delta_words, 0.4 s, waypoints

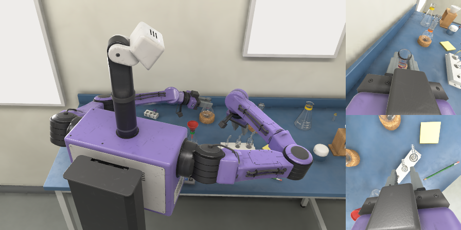R 303 910 1052, 24 94 25, 72 0 -69, 36. L 185 942 1288, 90 38 23, 25 1 -97, 27. Base. Camera 1047, 0 62 78, 100 -1 0

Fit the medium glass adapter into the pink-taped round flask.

R left 1 down 72 tipaway 0 L right 0 close 27 B500500500
